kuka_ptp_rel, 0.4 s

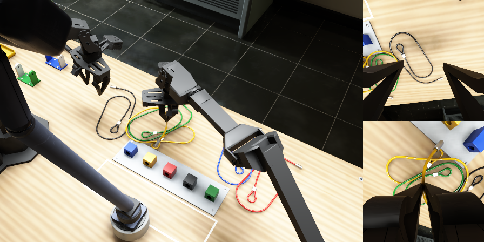R joints 65 51 35 0 88 30, 311 67 85, 5 9 -99, -58 81 5, 3. L joints 38 -14 122 1 71 20, 272 301 134, -1 -2 -100, 30 95 -2, 66. Camera -313 -285 893, 59 28 -75, 47 -88 3

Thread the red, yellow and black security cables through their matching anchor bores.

R: PTP_REL {A1 -3.35, A2 -0.01, A3 2.72, A4 8.89, A5 -2.43, A6 -4.05}
R: GRIP(0.0)
